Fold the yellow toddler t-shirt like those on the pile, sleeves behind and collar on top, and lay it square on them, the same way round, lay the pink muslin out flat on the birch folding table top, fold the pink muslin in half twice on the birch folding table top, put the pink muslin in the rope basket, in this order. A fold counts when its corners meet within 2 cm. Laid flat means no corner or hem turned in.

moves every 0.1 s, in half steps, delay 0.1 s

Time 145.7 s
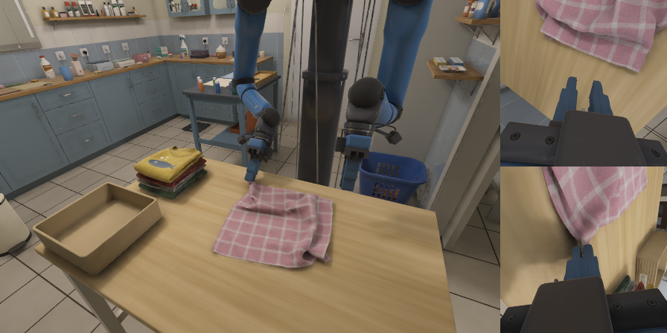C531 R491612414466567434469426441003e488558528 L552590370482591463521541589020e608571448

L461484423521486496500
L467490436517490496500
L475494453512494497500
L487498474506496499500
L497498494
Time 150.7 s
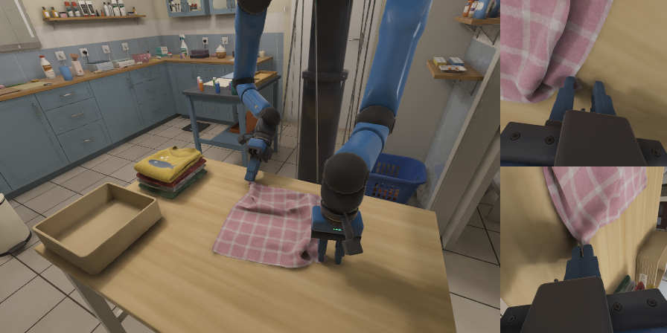C531 R491612414466567434469426441003e488558528 L537616340499600500598500478026e580563406

L500506502500500500497
hold
L498506502
L498506502500500498497
L500506502500500498497
L500506502500500498497
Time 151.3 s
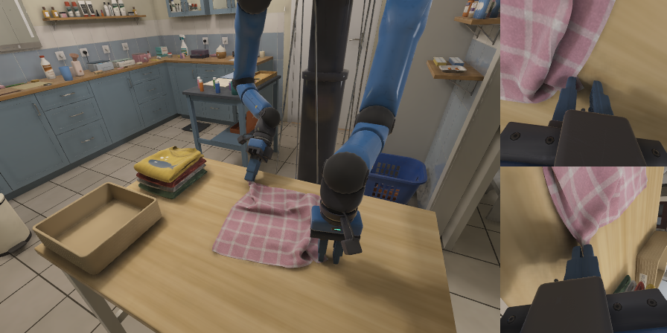C531 R491612414466567434469426441003e488558528 L536616340499600500598501478021e580563407

L500506502500500498497
L500506502500500498497
L500506502500500500497
L500506502500500500497
L500506502500500498497
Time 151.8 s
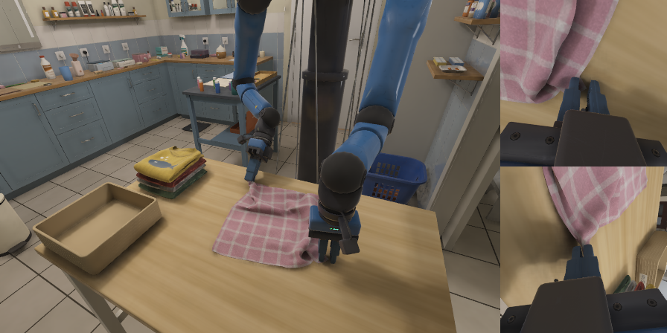C531 R491612414466567434469426441003e488558528 L535616340499600500598501478014e580563407

L500506500500500498497
L500506500
L500506502500500498497
hold
L500506502500500500497
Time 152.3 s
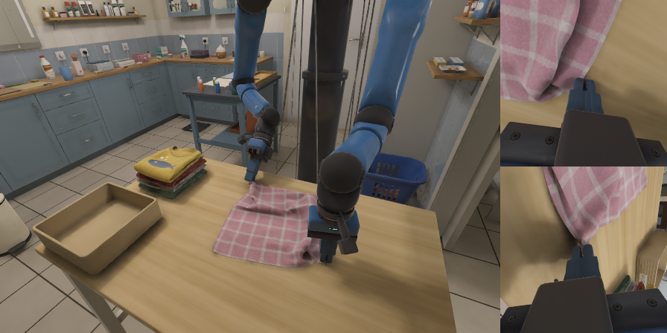C531 R491612414466567434469426441003e488558528 L535616340500600500598500478002e579563406

hold
L500506502
hold
L498506502
hold
L498506502
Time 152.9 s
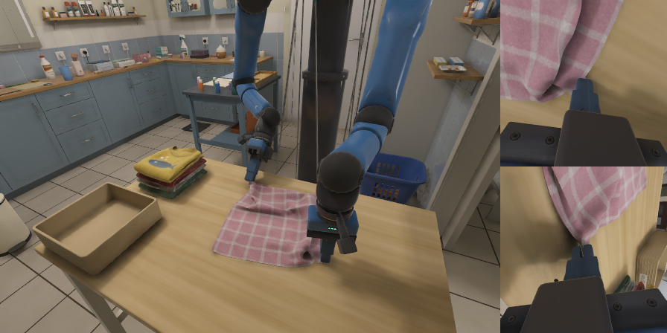C531 R491612414466567434469426441003e488558528 L534616340499600499598500478000e579563406

hold
hold
hold
L498500502502500502500
L498494502502500504500
L498494502
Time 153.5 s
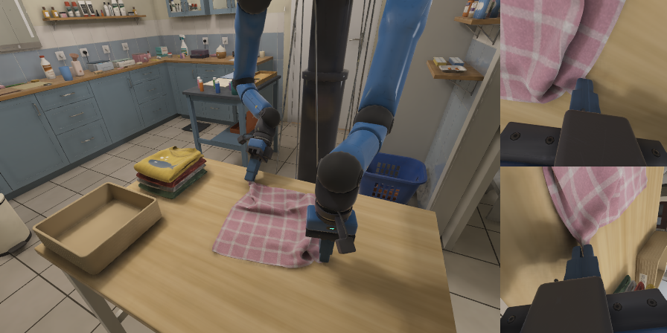C531 R491612414466567434469426441003e488558528 L534616340499600500598501478000e579563406

hold
hold
hold
hold
L502500498502500500524
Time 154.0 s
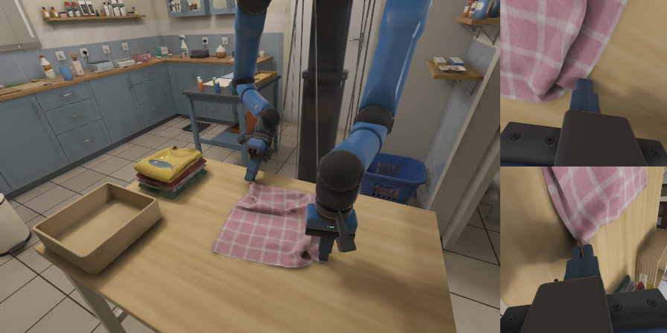C531 R491612414466567434469426441003e488558528 L533615341498600500598502478000e579563407

hold
hold
hold
hold
hold
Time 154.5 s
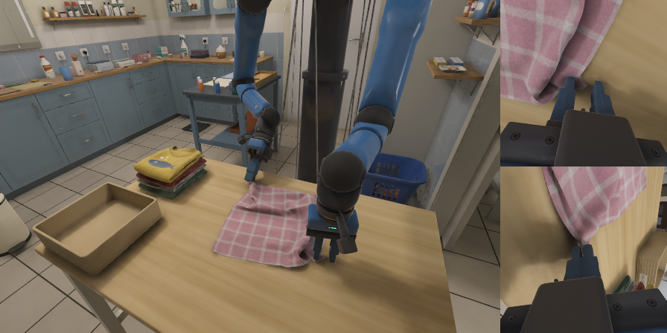C531 R491612414466567434469426441003e488558528 L534615340498600501598503478024e579563406

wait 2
L500506500
L500512502
hold
L500506502
L500506500500500500500
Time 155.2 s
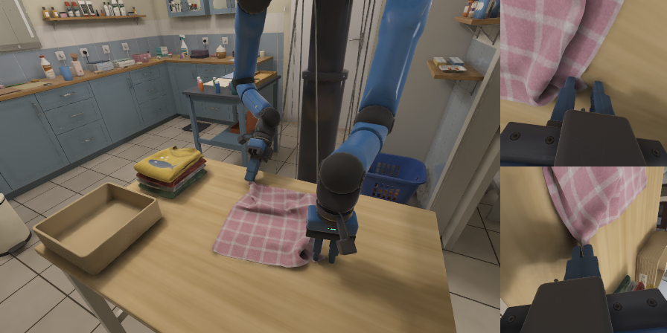C531 R491612414466567434469426441003e488558528 L534616340497600501598503478024e579563406

hold
L500506500500500500497
L500506502500500502500
L498506502502500504500
L498506502502500504497
L500504502502500504497
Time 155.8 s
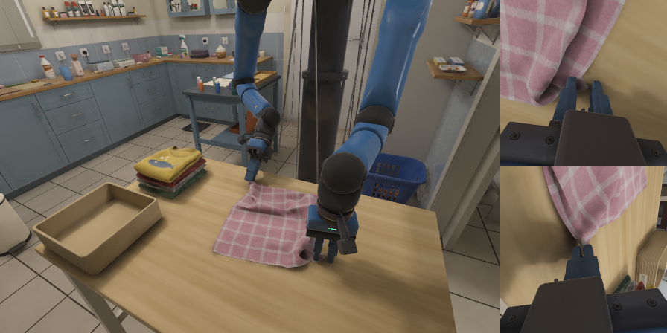C531 R491612414466567434469426441003e488558528 L533616340495600501597505478021e580563406

L500504502502500504497
L500504500502500504497
L500504500500500502497
L500504500
L500504500500500500497
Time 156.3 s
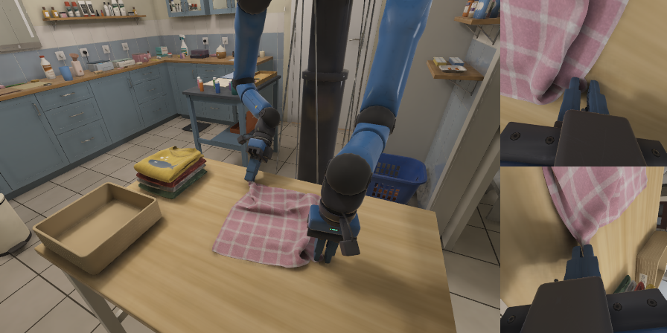C531 R491612414466567434469426441003e488558528 L533616341491600502597509478014e581563407

L498504502
L500504502500500498497
L500504500
L500506500500500500497
hold
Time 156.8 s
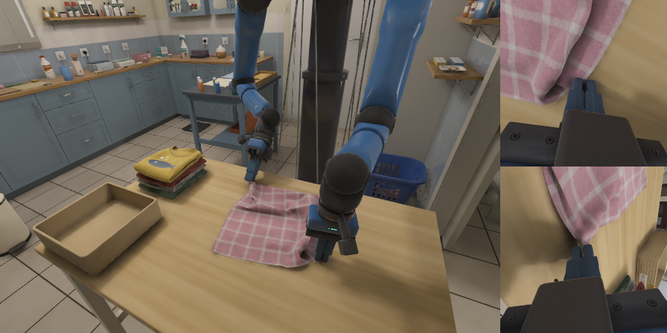C531 R491612414466567434469426441003e488558528 L532616341491600502597509478006e580563407

L500506502
hold
L498506502
R500500500
L498506502
hold
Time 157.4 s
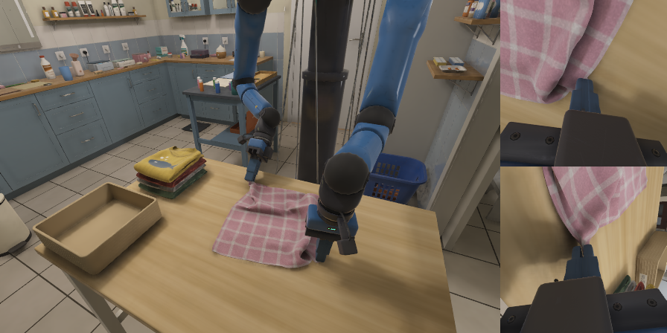C531 R491612414466567434469426441003e488558528 L532616341491600502597509478000e580563407

hold
hold
L500494500500496496500
L502482500499490492500
L502470500497486488500
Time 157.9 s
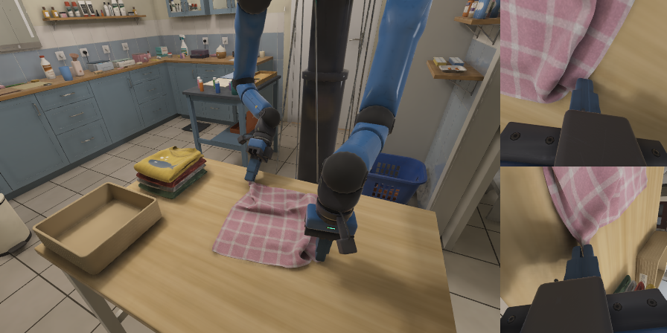C531 R491612414466567434469426441003e488558528 L532615341493600502598507480000e580563406

L502462500497480488500
L502460498497474494500
L502462498498472500500
L502468500498472502500
L502470498498470502500
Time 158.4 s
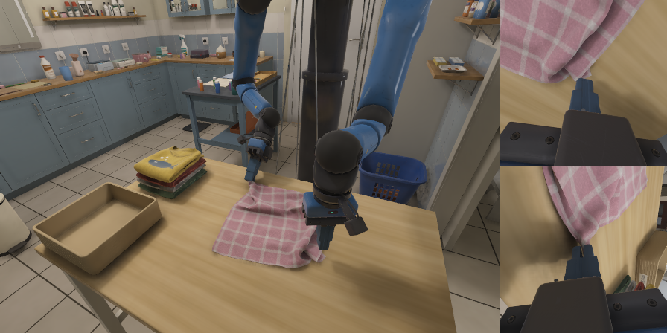C531 R491612414466567434469426441003e488558528 L532605341499600498600501502000e578562406

L502474498498470502500
L502476498498472504500
L504484500498476502500
L504490500498484500500
L502496500500492500500
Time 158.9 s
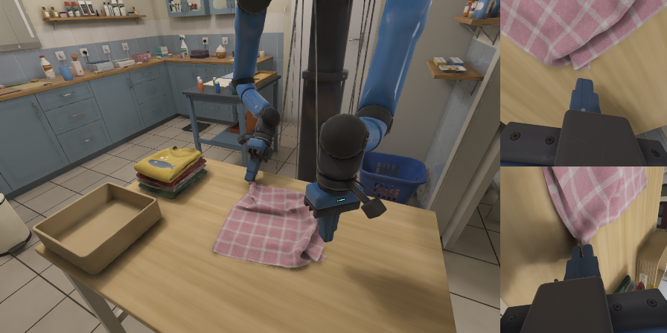C531 R491612414466567434469426441003e488558528 L533599340498600496596504528000e578562406

hold
hold
L502500504500494500540
L503502510500484500500
L506506519502476500500
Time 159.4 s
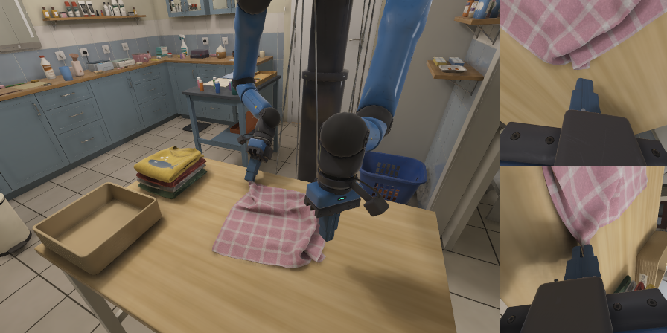C531 R491612414466567434469426441003e488558528 L533599341498600496594504533000e579562406

L507508523504472498500
L508512521504468498500
L506514519502468500500
L506518521502468500500
L504518521504468498500
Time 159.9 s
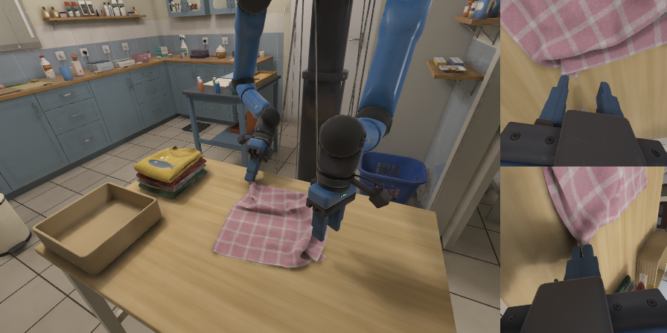C531 R491612414466567434469426441003e488558528 L535602347499600498581502558040e580564410

L504520517504468498500
L504522515502468500500
L502526514502468500500
L500528514500468500500
L501534512500470500500
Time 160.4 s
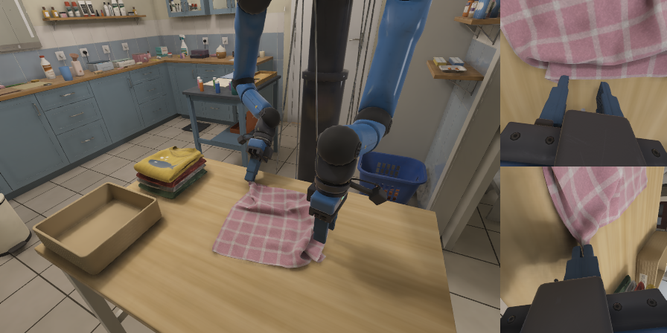C531 R491612414466567434469426441003e488558528 L536608351500600500559500581040e582566413

L501536508500476500500
L502530502500486500500
L500522500
L500514500
hold
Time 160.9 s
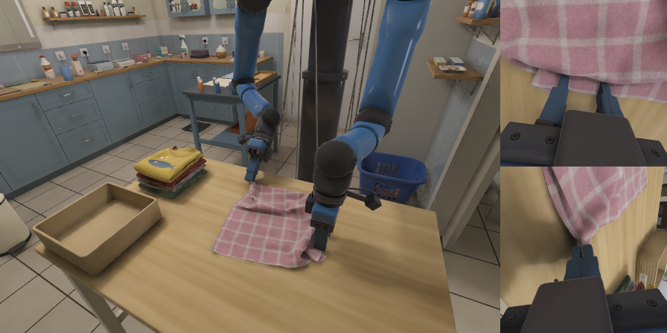C531 R491612414466567434469426441003e488558528 L536616352500600500546500589040e584567416

hold
hold
L500504500502500498497
hold
hold
L502506502500502500497
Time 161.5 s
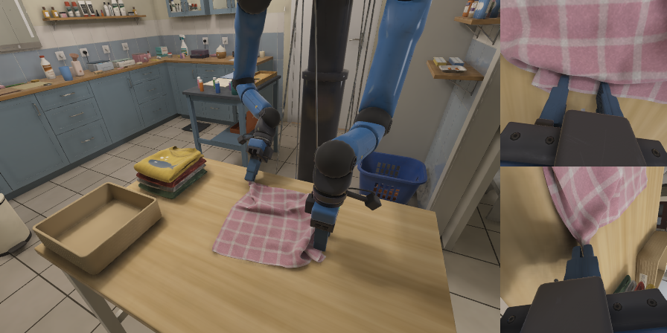C531 R491612415466567434469426441003e488558528 L536616352500600500546500589038e584567416

hold
L502504502502500498497
hold
L502504502502502498497
hold
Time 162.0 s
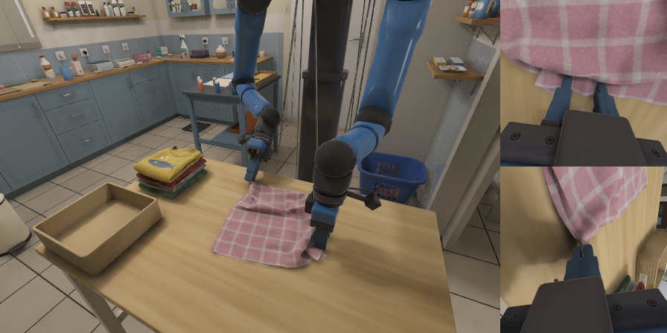C531 R491612415466567434469426441003e488558528 L536616352500600499546501589032e584567416

L502506502502500500497
hold
L502504502500500498497
hold
L502506502502502498497
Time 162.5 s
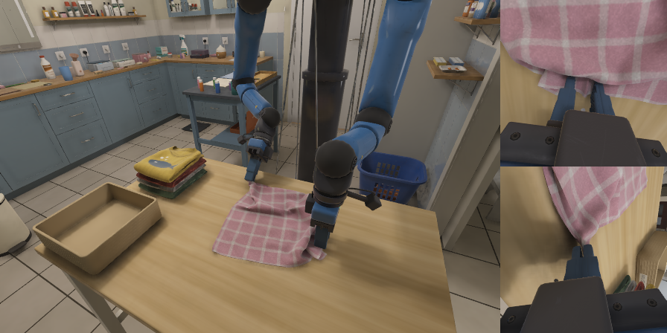C531 R491612415466567434469426441003e488558528 L536616352499600499546501589024e584567416

hold
L502504502502500500497
hold
L502506502502502498497
hold
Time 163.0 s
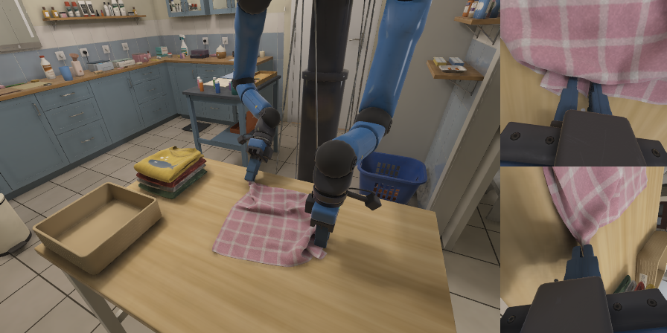C531 R491612414466567434469426441003e488558528 L536616352499600499546501589019e584567416

L502504502502500498497
hold
L502506502500500500497
hold
L504504502502502498497
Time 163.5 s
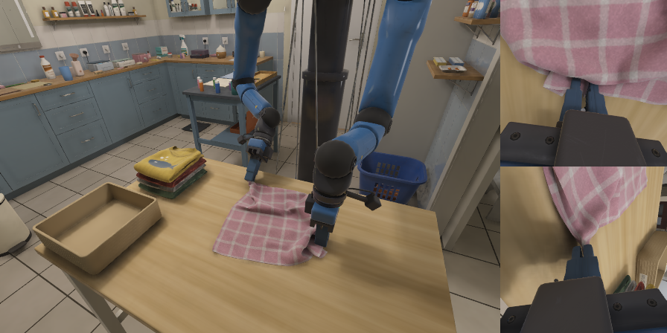C531 R491612414466567434469426441003e488558528 L536616352499600499546501589011e584567416

hold
L502504502500500498497
hold
L500504500
hold
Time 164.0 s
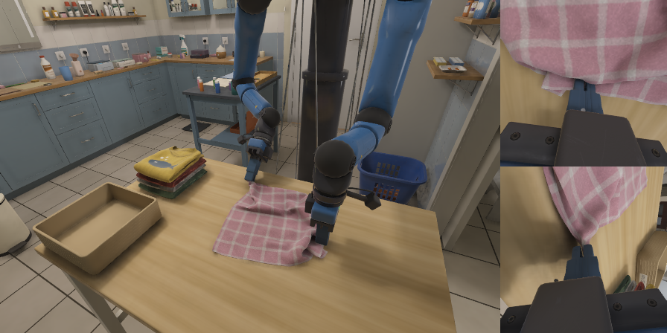C531 R491612414466567434469426441003e488558528 L536616352500600499546501589003e584567416

hold
L500494498496502504500
L500484496491502507500
L501472494485500508500
L501464492479500512500
L501464492477500511500
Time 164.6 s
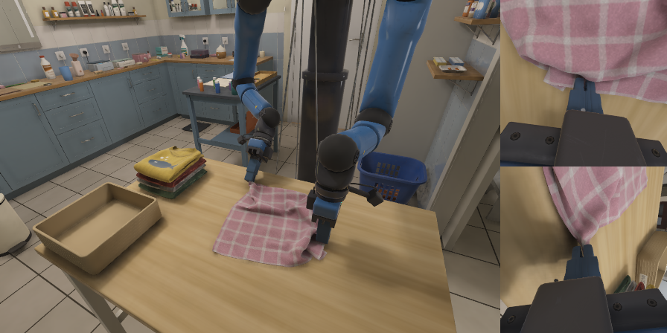C531 R491612414466567434469426441003e488558528 L536613351496600493546508588003e586568419

L499468490477500511500
L497472490476500513500
L497474490476500513500
L497476490476500513500
L497478490476500513500
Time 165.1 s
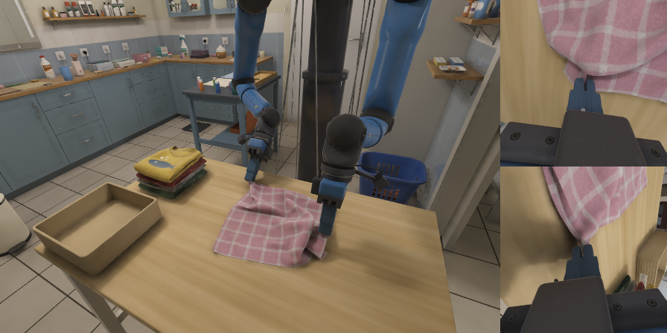C531 R491612414466567434469426441003e488558528 L536604349484594471544533584003e592570427

L497480492477500511500
L497482492477500511500
L497488492481500510500
L499492494487500509500
L498496498
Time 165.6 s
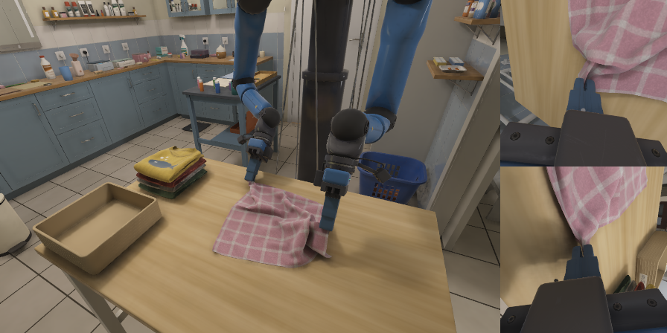C531 R491612414466567434469426441003e488558528 L535599346475584452539554574003e598572435

L500500500498500502500
L500500500498500500500
hold
hold
hold
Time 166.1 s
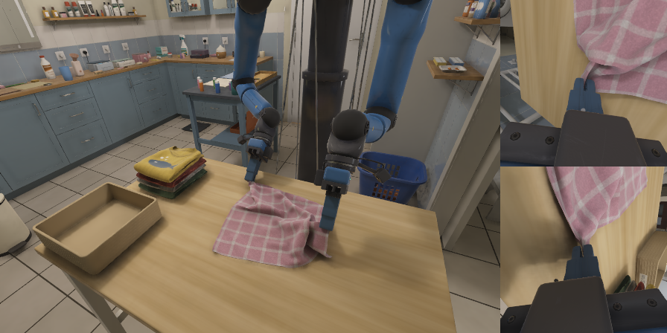C531 R491612414466567434469426441003e488558528 L535599346473582449538558572003e599572436

hold
L495506505504500496500
L489512511511500493500
L482520516517500492500
L477526521521500490500
L477528521523500489500
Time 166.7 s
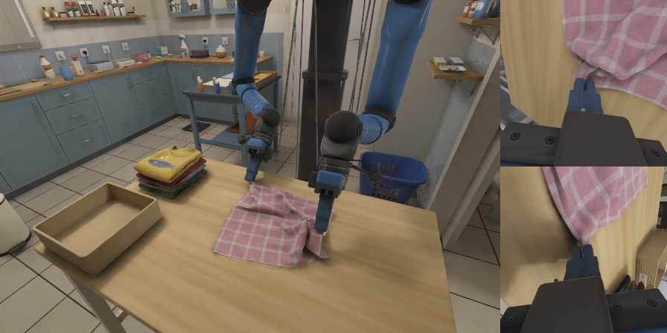C531 R491612414466567434469426441003e488558528 L532602349477587457541549577003e596571433

L478530520524500487500
L478530520524500487500
L480530518523500489500
L484524512519500490500
L489518509513500493500
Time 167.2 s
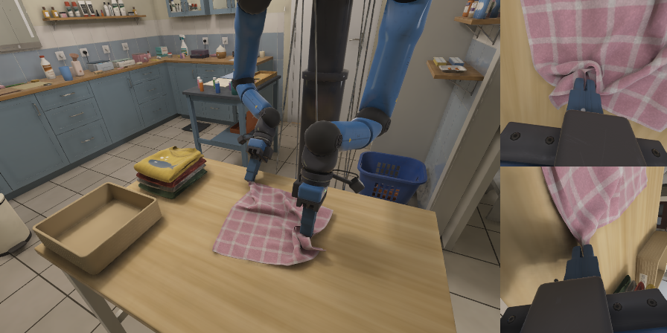C531 R491612414466567434469426441003e488558528 L526610354488597477545526586003e588570425

L493510505506500497500
hold
hold
hold
L500500500500500500519
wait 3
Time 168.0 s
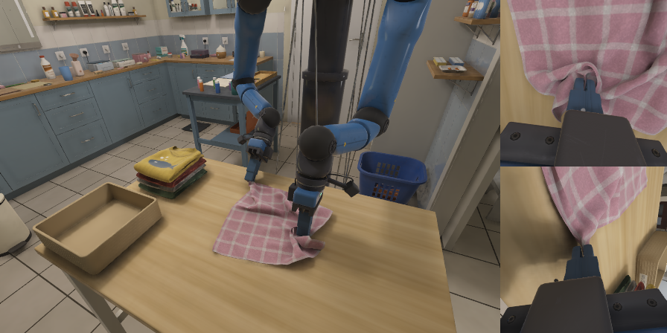C531 R491612414466567434469426441003e488558528 L524612355490598481545521587003e585569422

hold
hold
hold
hold
hold
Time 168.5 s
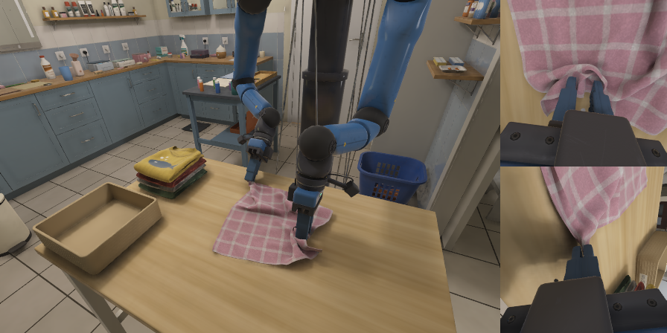C531 R491612414466567434469426441003e488558528 L524612355490598481545521587022e585569422

hold
L500488500502500498510
L502476500506500497500
L502468498508500497500
L502466496509500495500
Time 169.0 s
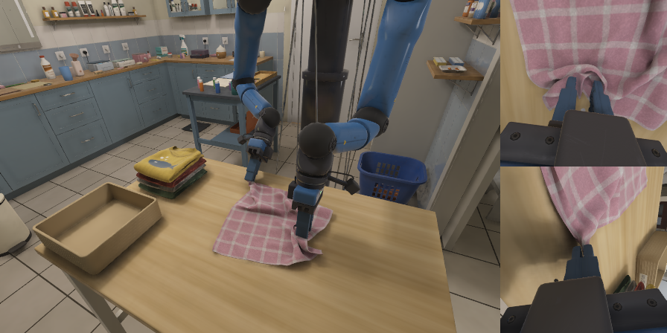C531 R491612414466567434469426441003e488558528 L525610355492598484546519587027e584568421

L507472491511500493500
L512480481511500495500
L520486470511500495500
L524488465509500495500
L522492466506500497500
